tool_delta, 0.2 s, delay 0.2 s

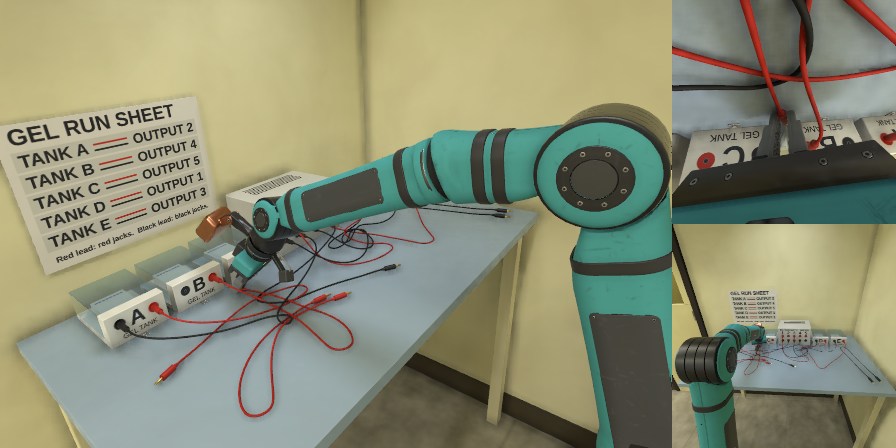R -255 489 813, -54 81 23, -39 0 -92, 11. Camera 505, -3 40 92, 100 7 0

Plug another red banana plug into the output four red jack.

R492500488500500500489
